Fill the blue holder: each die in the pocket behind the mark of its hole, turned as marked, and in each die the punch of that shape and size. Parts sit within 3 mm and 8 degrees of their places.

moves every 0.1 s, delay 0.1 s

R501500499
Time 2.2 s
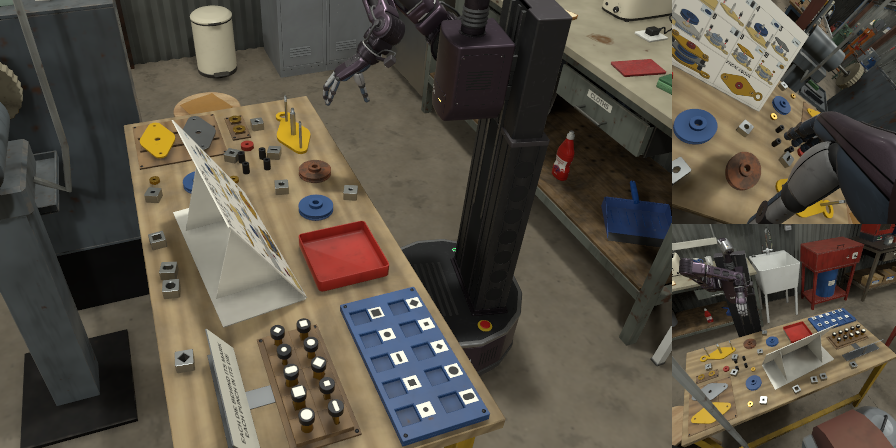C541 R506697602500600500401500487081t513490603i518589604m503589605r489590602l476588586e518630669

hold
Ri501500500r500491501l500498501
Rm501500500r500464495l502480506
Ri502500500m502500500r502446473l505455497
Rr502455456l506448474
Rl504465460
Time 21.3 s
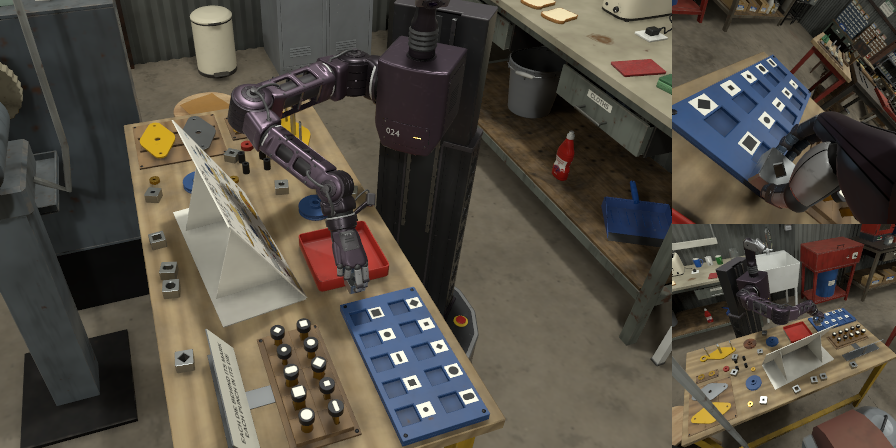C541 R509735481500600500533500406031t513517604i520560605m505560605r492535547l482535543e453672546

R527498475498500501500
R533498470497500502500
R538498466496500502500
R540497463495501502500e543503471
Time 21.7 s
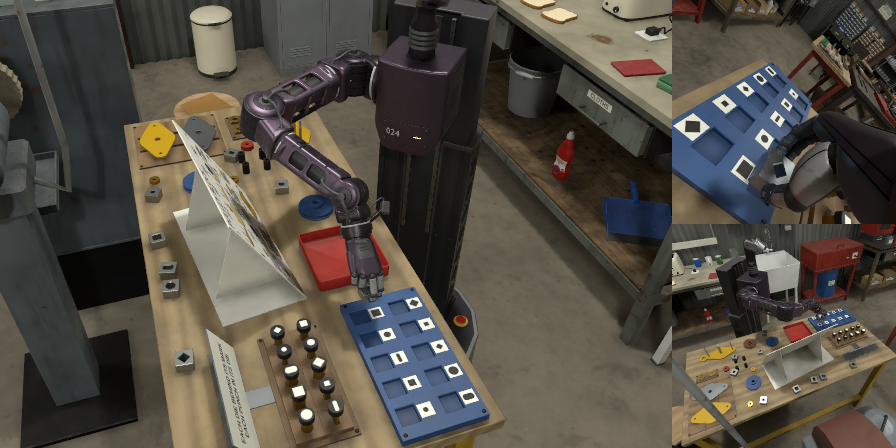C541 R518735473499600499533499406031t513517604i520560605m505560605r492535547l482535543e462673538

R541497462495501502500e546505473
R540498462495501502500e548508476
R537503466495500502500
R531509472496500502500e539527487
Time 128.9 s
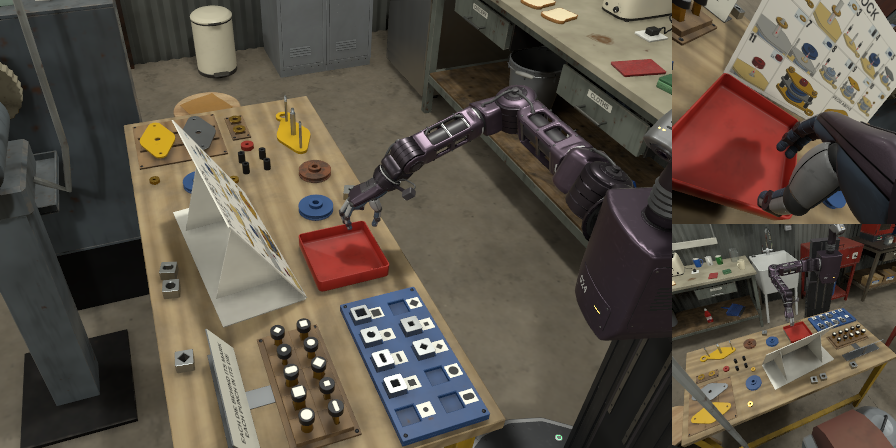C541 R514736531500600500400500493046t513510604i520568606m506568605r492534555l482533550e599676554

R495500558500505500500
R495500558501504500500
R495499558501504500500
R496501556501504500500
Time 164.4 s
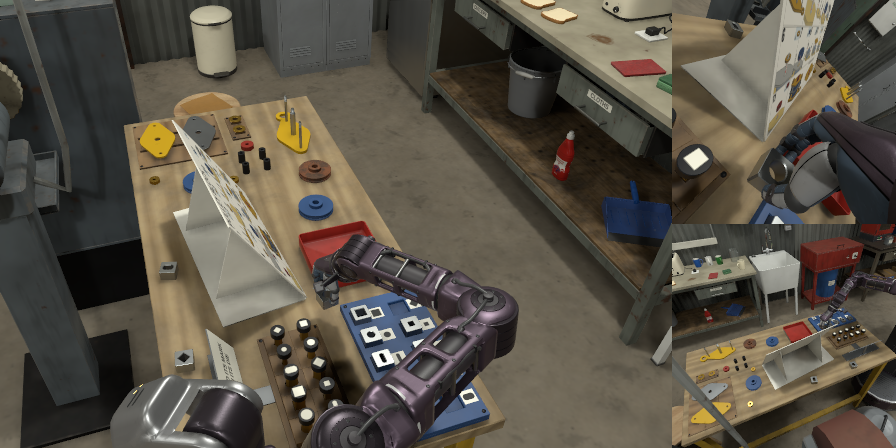C541 R495735470500600500452500588031t512517604i519560605m505560605r491535547l482535542e555681405

B470532453
B468535450
B471531456
R499502503 B480522468
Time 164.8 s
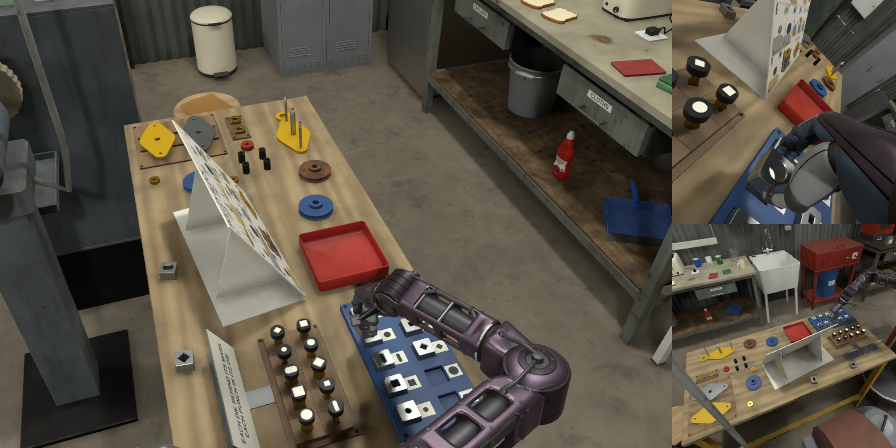C541 R516734447500600500465500594031t512517604i519560605m505560605r491535547l482535542e566681379

hold
hold
hold
hold
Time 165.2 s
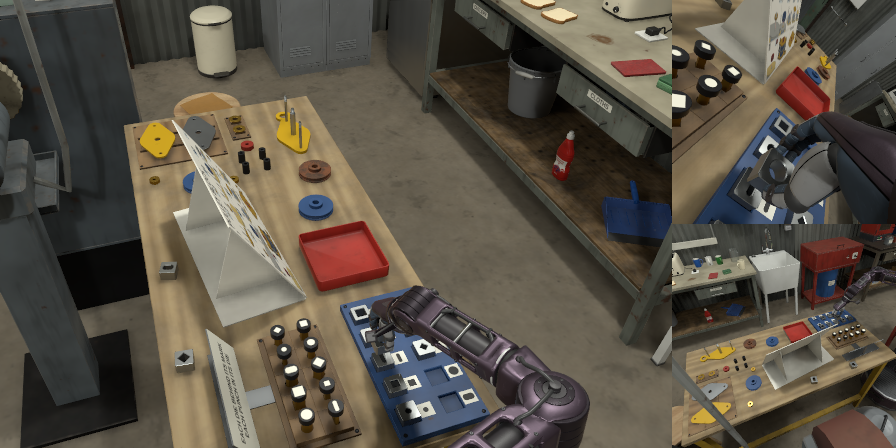C541 R521735443500600500468500595031t512517604i519560605m505560605r491535547l482535542e569681367

hold
hold
hold
hold
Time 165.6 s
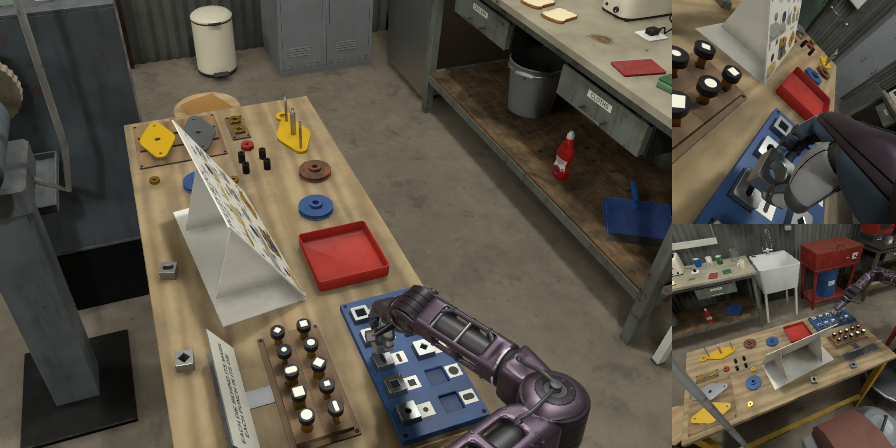C541 R521734442500600500468500595031t512517604i519560605m505560605r491535547l482535542e569681367

hold
hold
R508498496501500499500
R517498492502500499500
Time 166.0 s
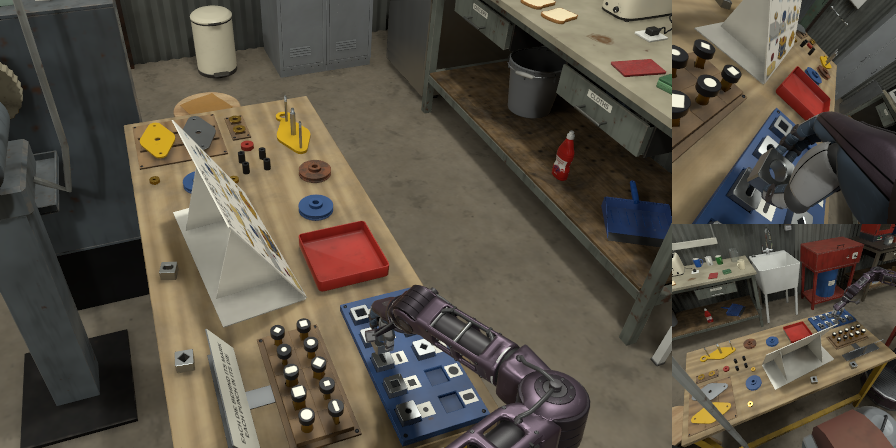C541 R521734442500600500468500595031t512517604i519560605m505560605r491535547l482535542e569681367

R528498488503500499500
R535499486504500498500
R538499484504499497500
R539500484505499497500
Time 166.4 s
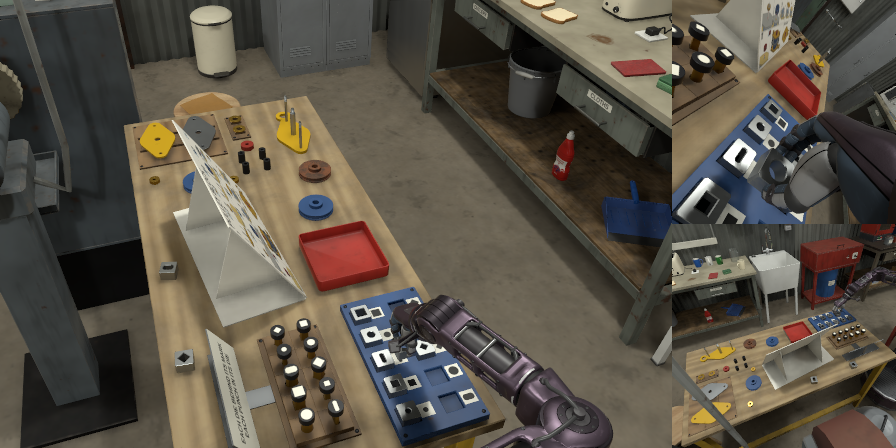C541 R533734438502600505468496595031t512517604i519560605m505560605r491535547l482535542e574683359

R534506486504500498500e511510470
R527513488504500498500e507511477
R517519493
R509520496502500498500
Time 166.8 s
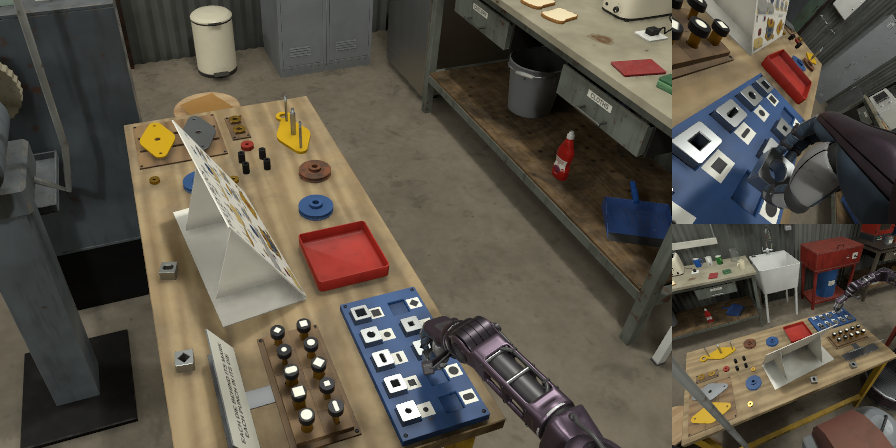C541 R546737433505599510467492594031t512517604i519560605m505560605r491535547l482535542e578687347

R503517498501500499500
R500512499
R499506499
hold
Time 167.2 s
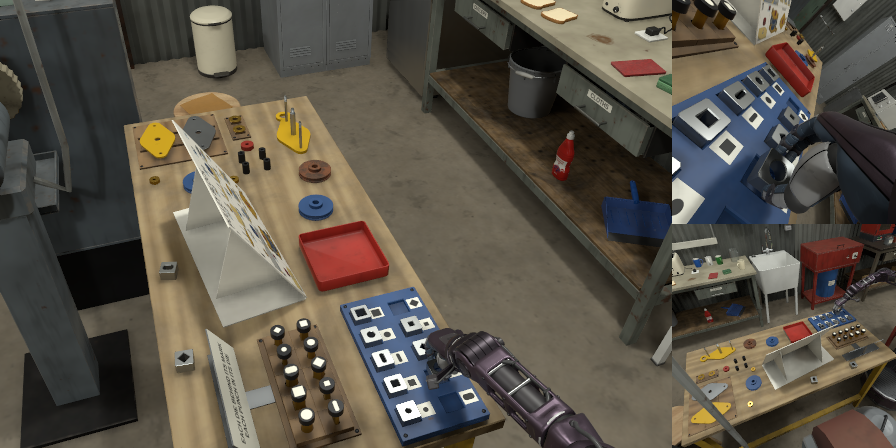C541 R548744433506599512467491594031t512517604i519560605m505560605r491535547l482535542e579688346

hold
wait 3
R498499501
R497500501
hold
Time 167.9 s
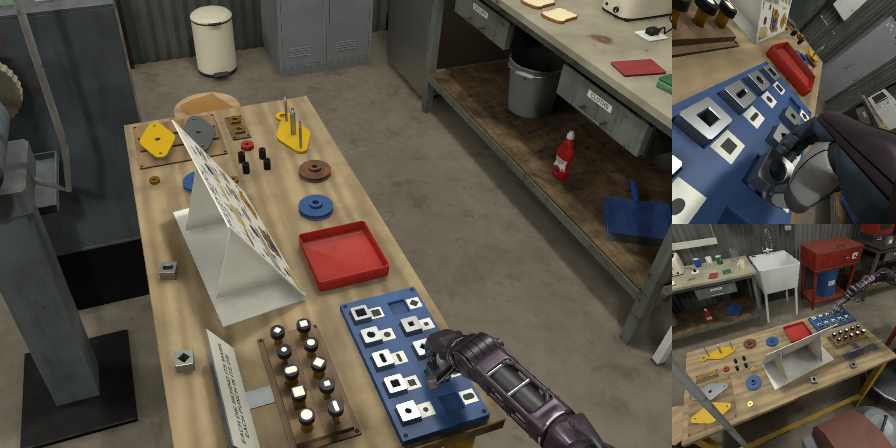C541 R548744433506599511467491594031t512517604i519560605m505560605r491535547l482535542e579688346

hold
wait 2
R500500500501500499500
R500502501
R499503501
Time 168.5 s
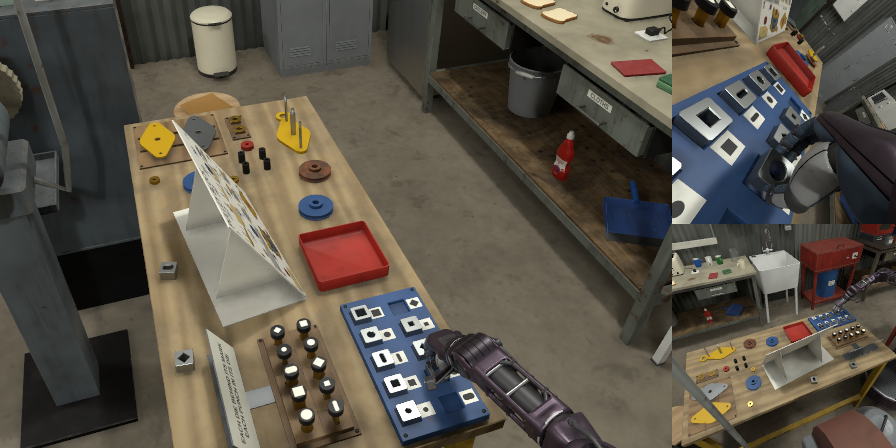C541 R548745433506599512467491594031t512517604i519560605m505560605r491535547l482535542e579688346

R498503499
R498501497499500501500
R499501498496501502500
R500503501491501505500
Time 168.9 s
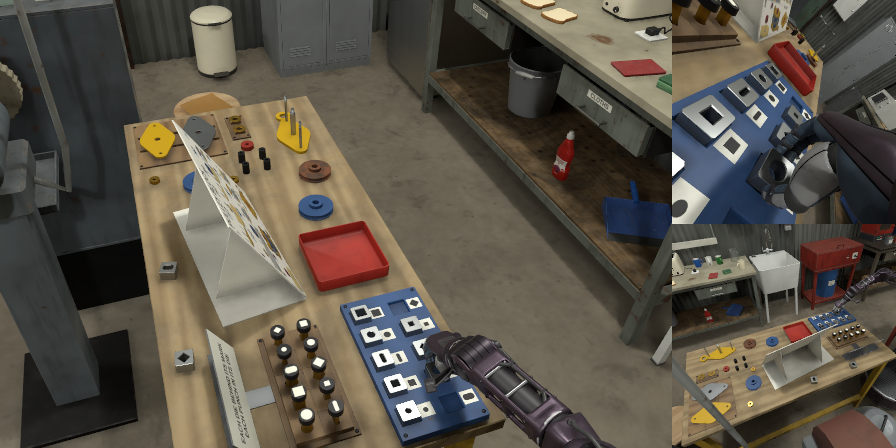C541 R547746433506599512467491594031t512517604i519560605m505560605r491535547l482535542e578688346

R500504503490500505500
R500504503
R499503501
R499503500500500500500
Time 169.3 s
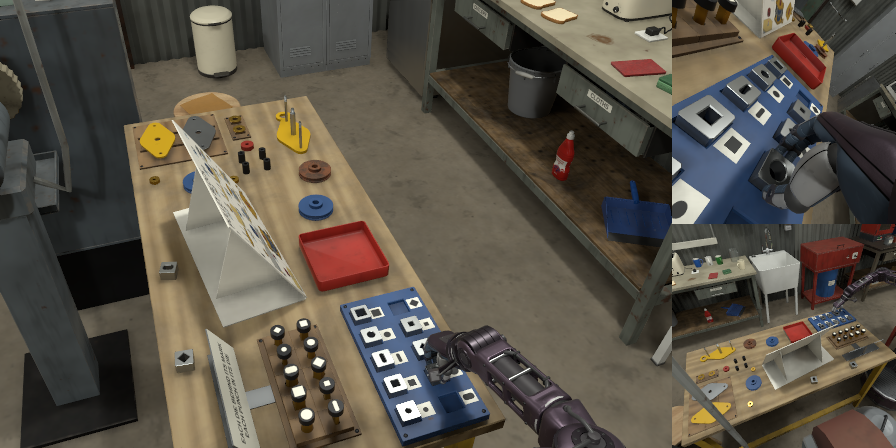C541 R548748434500600501468499595031t512517604i519560605m505560605r491535547l482535542e577686350

R499502500
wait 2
R499502500t501512498i499493499m500494499
Rt500501500i500500501m500499500
Rt500498500i500502500m500502500
Rt500496500i500504500m500504500
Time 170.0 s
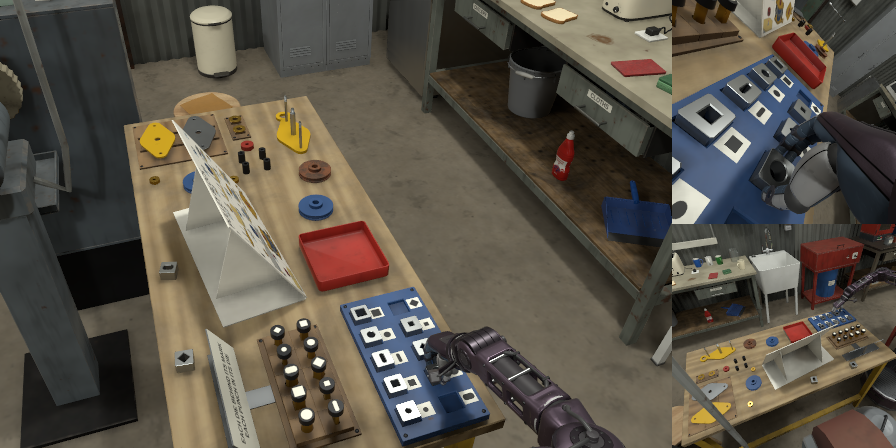C541 R548748434500600502468499595033t512515604i519560606m505560605r491535547l482535542e577686351

Rt500496500i500506499m500506500r500500501l500500501
R499499499t501497500r500498503l500498504
Rm500502500r500499505l500499503
Rt501500500i500501500l501498505
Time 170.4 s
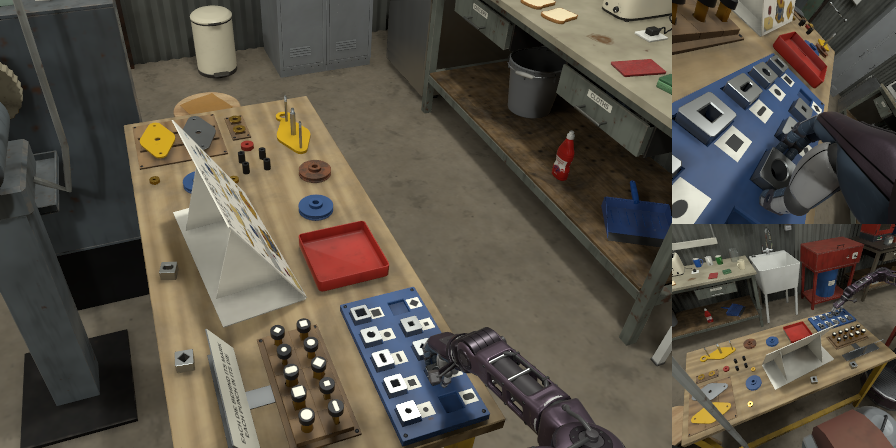C541 R548749434500600501468499595042t512511604i519566605m505565605r491534549l481534544e577686351

Rt500501500m501500500r500500502l500500503
Rr500500502
R499495499t500501500l500500501
R497486499r500500502l501500501
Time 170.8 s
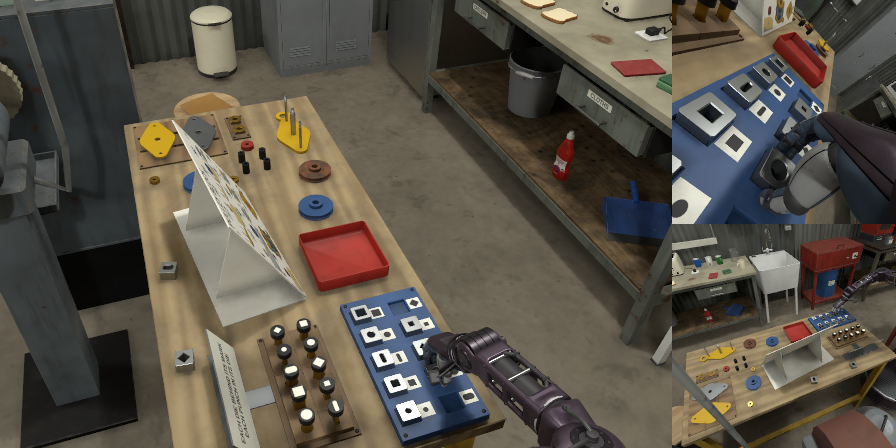C541 R548749434500600501468499595042t512512604i519567605m506566605r491534553l481534548e577686351

R491476500500500499500
R481469501500501498500r500500502e499499503
R467470502500501498500l500500501e496499510
R454477504501502497500
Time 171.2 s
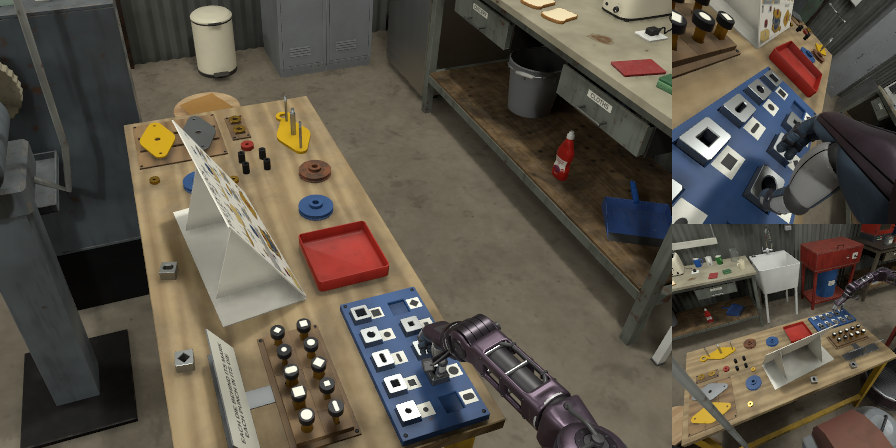C541 R545741434502600501468499595042t512512604i519566605m506566605r491534554l482534549e577686350

R444485504501502497500
R440490504501502497500l500499501
R440492504501501497500
R440492504501501496500
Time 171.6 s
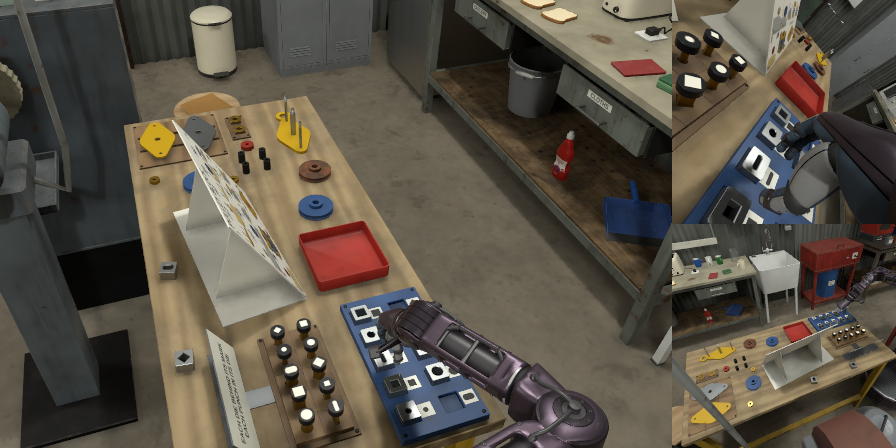C541 R522733435506600503471499596042t512512604i519566605m506566605r491534555l482533550e573683360

R439492504501502496500
R439492504501502496500
R439492504501502496500
R439492504501502496500e450483540
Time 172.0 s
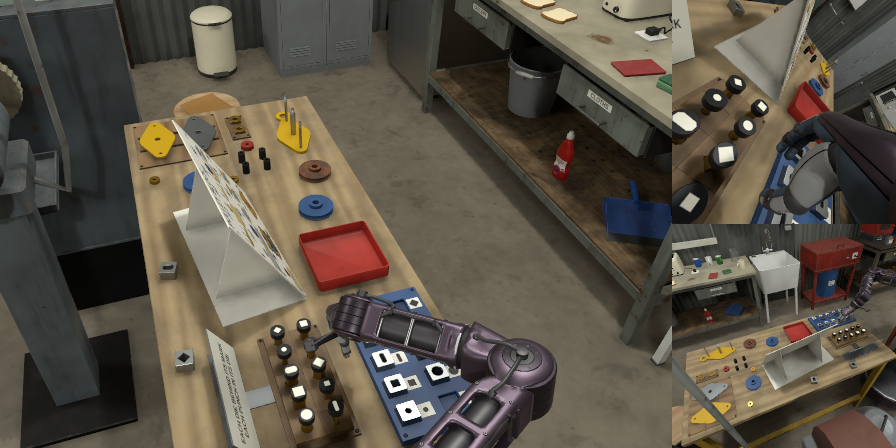C541 R499730437512599504473499596042t512512604i519566605m506566605r491534555l482533550e560677377

R439492504501502496500
R439491504501502496500
R440493503501502496500
R440493503502502496500e437482521
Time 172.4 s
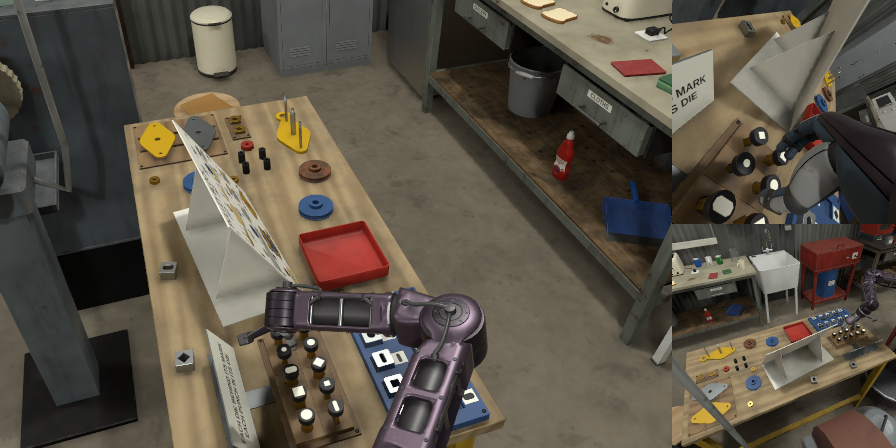C541 R475727439518598504476500597042t512512604i519566605m506566605r491534555l482533550e539670392

R440494503501502496500e433477515
R439493504502502496500e430478509
R439495504501502496500e431489504
R440496504501502496500e430490497
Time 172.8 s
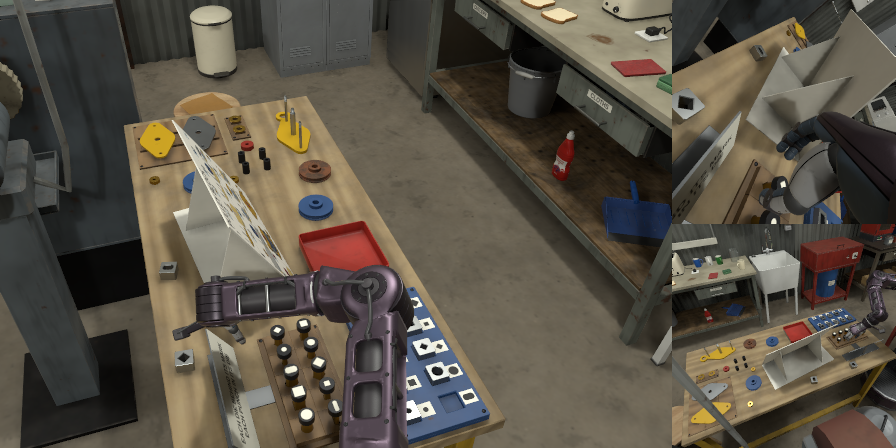C541 R454726440523597505478500598042t512512604i519566605m506566605r491534555l482533550e513663398

R443500503501502497500e434498493
R449505503502501498500e443507491
R460516502502501498500
R473528501501501498500
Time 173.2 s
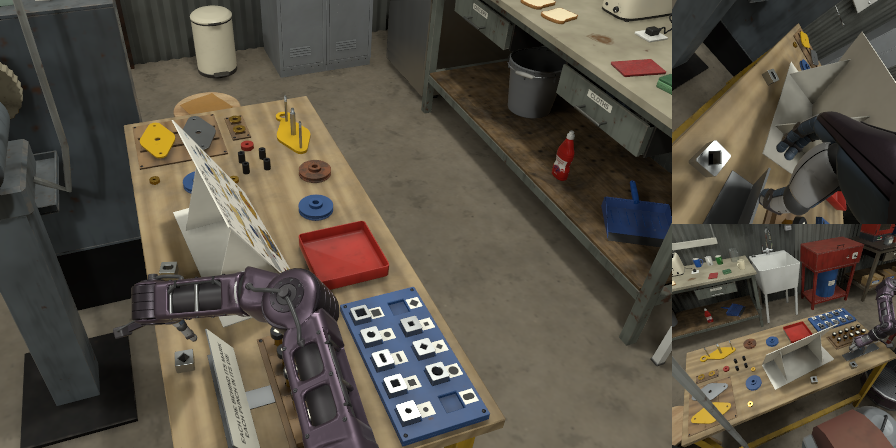C541 R432726442527596505481500598042t512512604i519566605m506566605r491534555l482533550e487662396

R484536500501501498500
R493536500501500498500
R499529499
R501521499
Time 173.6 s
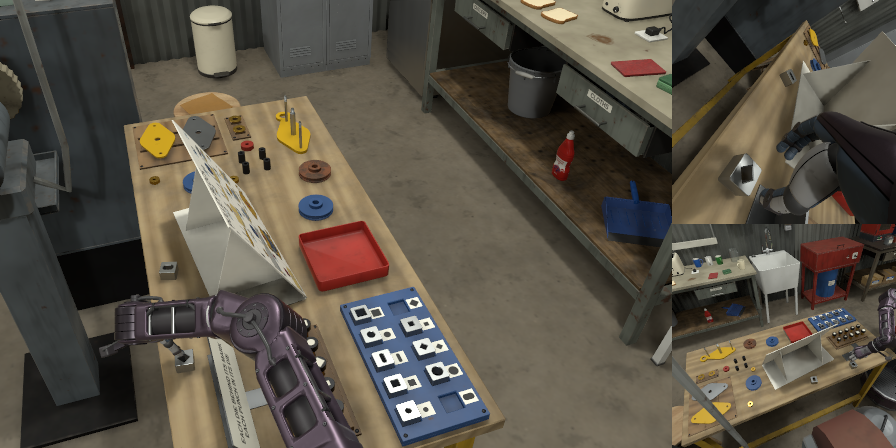C541 R424740443531595505483500598042t512512604i519566605m506566605r491534555l482533550e475672393

R500513498
hold
R500501499
hold
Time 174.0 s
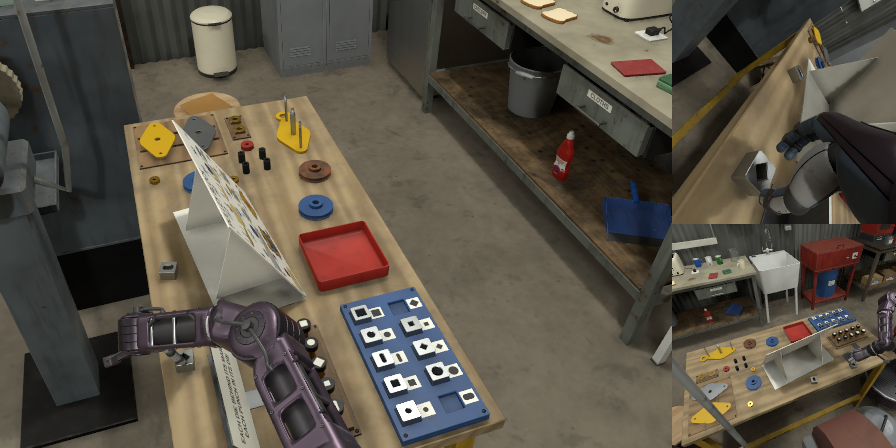C541 R424745442531595506482500598042t512512604i519566605m506566605r491534555l482533550e474676393

hold
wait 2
R501499498
hold
hold
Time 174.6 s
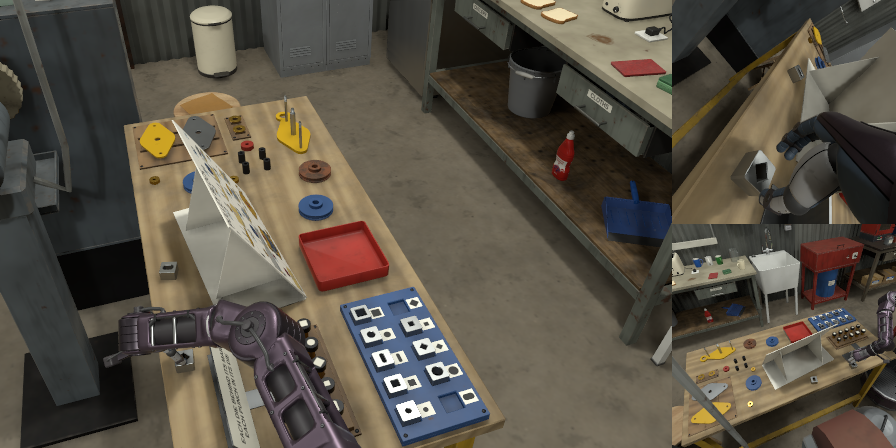C541 R425745442531595506482500598042t512512604i519566605m506566605r491534555l482533550e475676393

hold
R499505498500498500500t500498500i500502500m500503500
R498511497500496500500
R498515497499496500500
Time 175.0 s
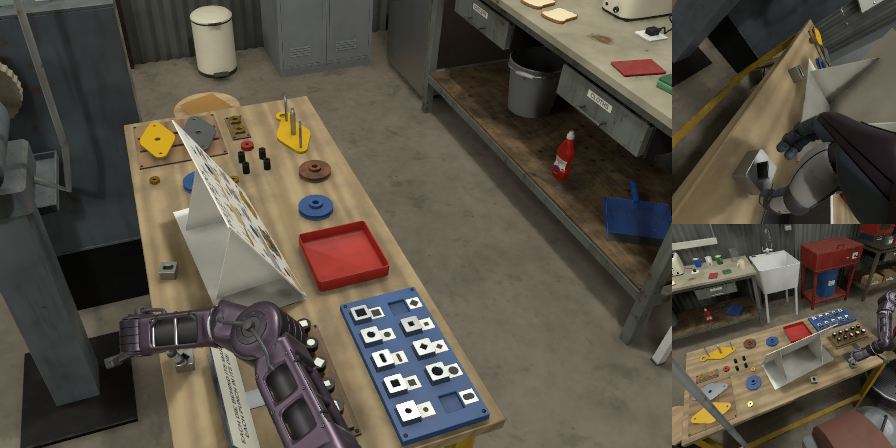C541 R425746442531595506481500598043t512512604i519567605m506567605r491534555l482533550e475677393

R499513498
R500508499500499500500
hold
hold
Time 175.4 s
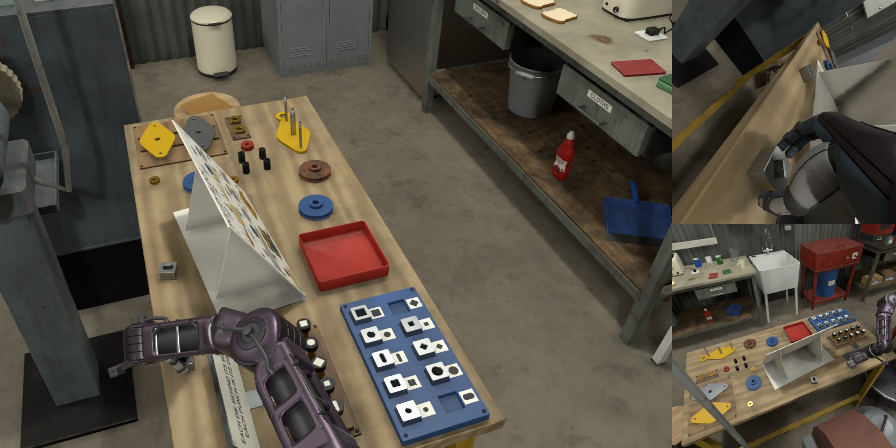C541 R424751442530595507478500597046t512510604i519568605m506568605r491534555l482533550e475680393

hold
Rt500506500i500495500m500495500
hold
Rm500495500
Rt500504500i500495500m500495500
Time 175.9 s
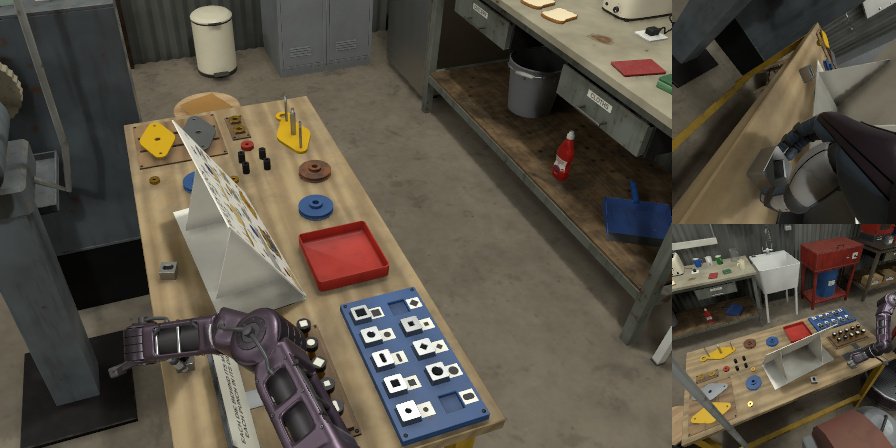C541 R424751442530595507478500597037t512515604i519564605m506564605r491534555l482533550e475680393

Rt500504500i500495500m500495500
Rt500499500i500495500m500495500
Rt501505499i500498499m499498499l501500499
Rt501515497i500495499m499495498r500500498l501500498
Rt502525494i499491498m499492497
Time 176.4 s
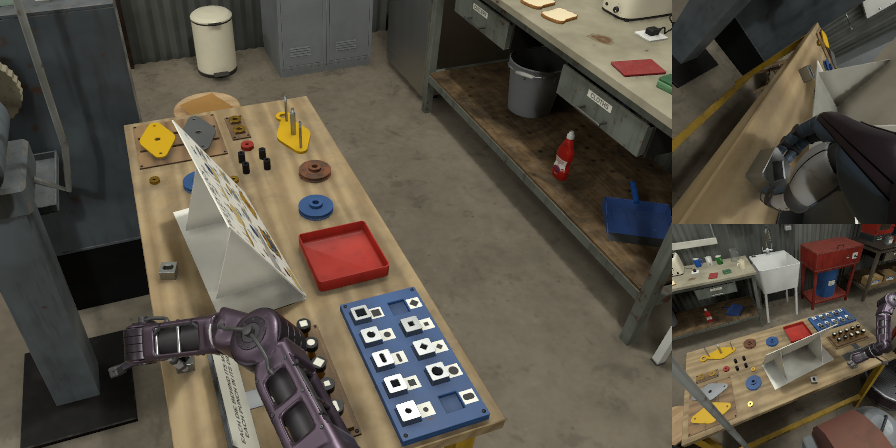C541 R424750442530595507478500597034t512514605i520561606m506561605r491534555l482533550e475680393

Rt502525493i499490498m500490497r500500497l501500498
R499494499t502524493i499487497m500488496l501500498
R499485499r500500498
R500472499r500500498l500500498
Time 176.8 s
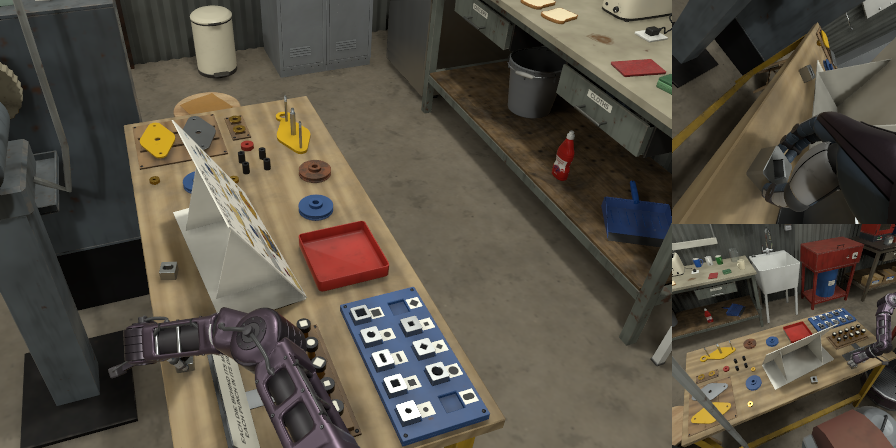C541 R424750442530595507478500597031t513518604i520561605m505561605r491534553l483533548e475680393

R501460499501500501500r500500498l500500498
R507454500501499501500
R516456503r500500498l500500498e524471505
R528463508500499501500e532473506
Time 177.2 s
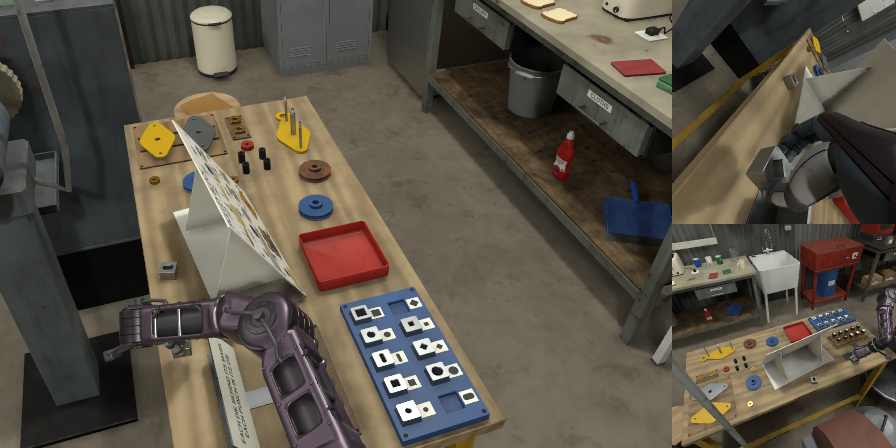C541 R425739442530595507478499597031t513518604i520561605m506561605r492533551l482533546e479672395

R541474512e542480507
R550483514501499501500r500501498l500501499e549487507
R555489515501499501500e553492505
R556492515501499501500e553496502
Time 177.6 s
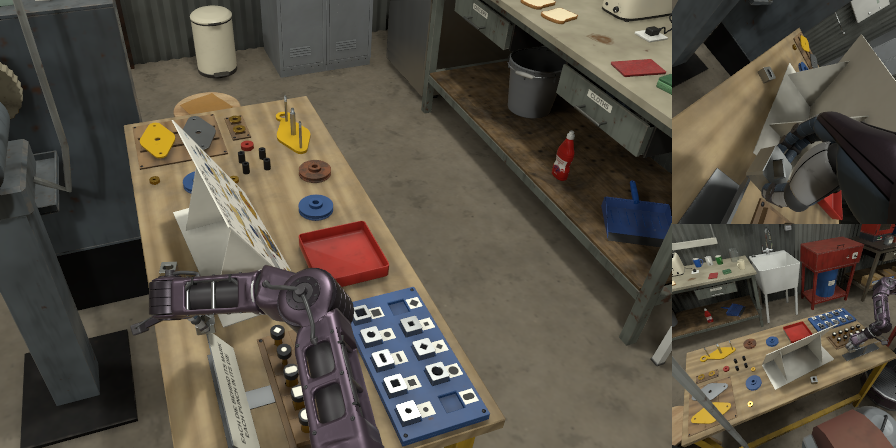C541 R440726447528596509476498597031t513518604i520561605m506561605r492534549l482533544e495663398

R556493516501499501500e552497498
R556494516501499501500e551500495
R556495516501499501500e550504493
R556496515501499501500e549510491
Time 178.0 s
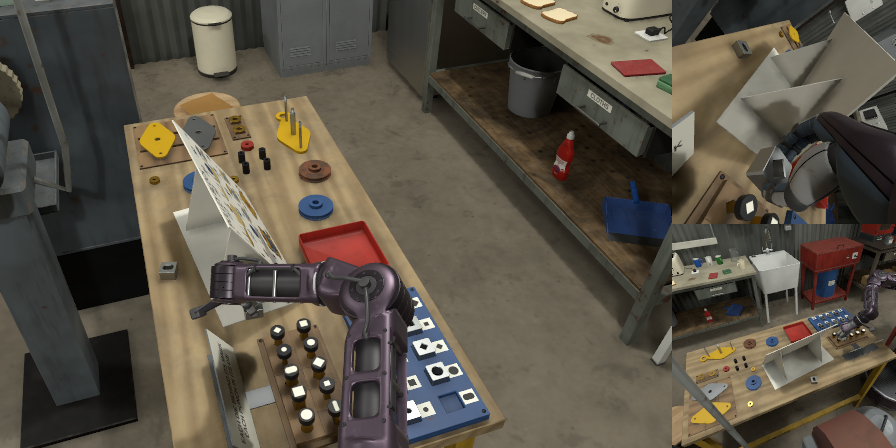C541 R462723454526596510474496597031t513518604i520561605m506561605r492534548l482534544e515662398

R557497516501498501500e547513489
R556499516501498501500e542512487
R556500516501499502500e538511486
R557501516501499502500e535511485
